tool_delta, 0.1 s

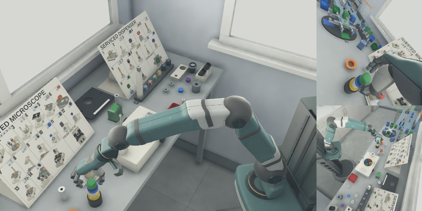R -228 955 639, -2 100 0, -100 -2 -9, 51, tips 15 14 124, 24 80 125, 6 80 125. Base. Camera 1930, 0 68 73, 100 -1 0

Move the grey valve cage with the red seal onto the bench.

R495503472500500501498t500501500i500499500m500498500 B500500500
